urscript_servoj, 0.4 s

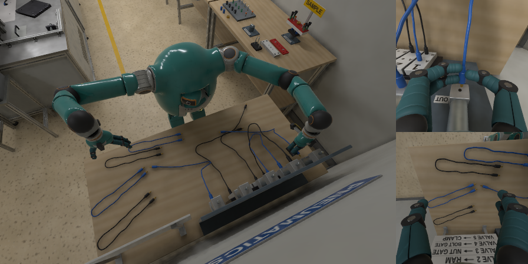R joints -14 100 59 108 110 -113 -64, 315 -464 256, 0 0 -100, 0 100 0, 126, tips 0 -75 146, 12 74 147, -12 74 147. L joints 95 60 -51 68 80 -102 -59, 620 313 188, 14 1 -99, -6 100 0, 5, tips 0 13 130, 12 -7 131, -12 -11 131. Torso joints 448. Base. Camera 722 -254 974, -42 20 -88, 40 92 2
servoj([-0.2380, 1.7387, 1.0248, 1.8890, 1.9155, -1.9750, -1.1180]) # right
rq_move(0) # right
set_thumb([0.000, -0.075, 0.146]) # right
set_index([0.012, 0.074, 0.147]) # right
set_middle([-0.012, 0.074, 0.147]) # right
servoj([1.6543, 1.0500, -0.8842, 1.1904, 1.4045, -1.7729, -1.0337]) # left
rq_move(244) # left
set_thumb([0.000, 0.013, 0.130]) # left
set_index([0.012, -0.007, 0.131]) # left
set_middle([-0.012, -0.011, 0.131]) # left
set_torso([0.448])
set_base([0.000, 0.000, 0.0000])

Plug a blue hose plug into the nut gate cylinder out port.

servoj([-0.2383, 1.7388, 1.0243, 1.8883, 1.9153, -1.9746, -1.1188]) # right
servoj([1.6711, 1.0351, -0.8904, 1.1547, 1.4016, -1.7817, -1.0680]) # left
rq_move(255) # left
set_thumb([0.000, -0.001, 0.120]) # left
set_index([0.012, 0.003, 0.124]) # left
set_middle([-0.012, 0.001, 0.124]) # left
set_base([0.000, 0.000, -0.0001])
